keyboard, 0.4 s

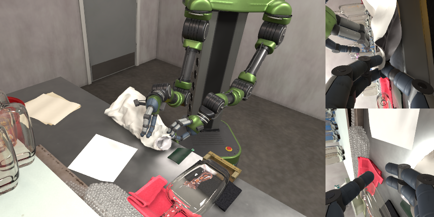R -25 560 690, -22 51 -83, 13 86 50, 17, tips 0 -17 145, 12 17 147, -12 16 147. L 82 609 748, -85 6 -52, 16 98 -15, 0, tips 0 9 145, 12 -4 146, -12 -2 147. Camera 1403, 4 55 84, 100 -7 0

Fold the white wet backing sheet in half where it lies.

R> a1 r8 x1
